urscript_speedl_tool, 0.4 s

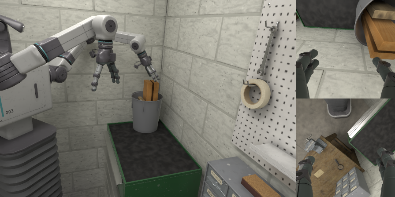R -166 245 833, 0 100 0, 45 0 89, 126, tips 0 -75 146, 12 74 147, -12 74 147. L 52 316 1305, 48 87 11, -30 4 95, 114, tips 0 66 146, 12 -65 147, -12 -65 147. Camera 772, 2 34 94, 100 -6 0

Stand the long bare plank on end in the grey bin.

halt
